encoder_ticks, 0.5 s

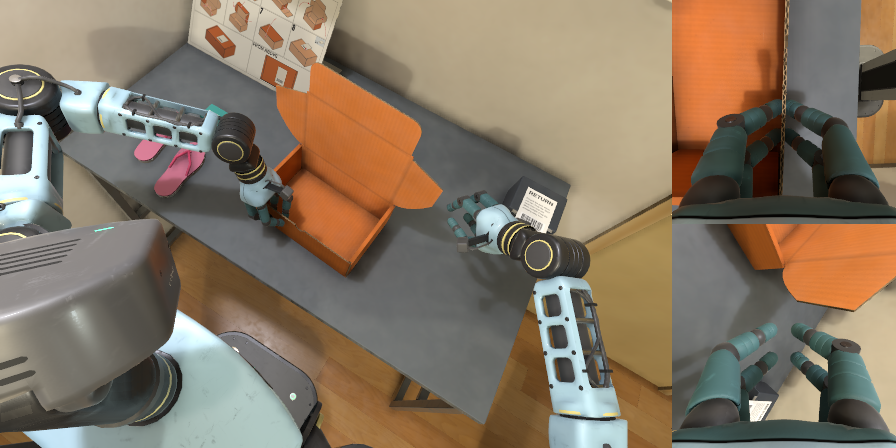R joints 82 69 -78 100 106 -52 -26, 574 -225 937, 45 56 -69, 43 54 72, 14, tips 19 -14 131, 19 15 131, -19 15 131, -19 -15 131. L joints 93 56 -102 119 98 -62 57, 408 108 823, -2 -37 -93, -100 5 0, 0, tips 19 5 130, 19 -6 130, -19 -8 130, -19 5 131. Torso joints 587. Base. Camera 118 -132 1564, 42 14 -90, 52 -85 11
2984,2831,1163,3191,3256,1454,1758,14,19,-14,131,19,15,131,-19,15,131,-19,-15,131,3105,2680,890,3404,3167,1341,2697,0,19,5,130,19,-6,130,-19,-8,130,-19,5,131,587,0,0,2048

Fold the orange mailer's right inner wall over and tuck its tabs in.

2984,2828,1163,3186,3256,1454,1756,14,19,-15,131,19,15,131,-19,15,131,-19,-15,131,3104,2678,890,3400,3168,1342,2695,0,19,-21,112,19,34,91,-19,28,104,-19,-32,101,587,11,0,2049
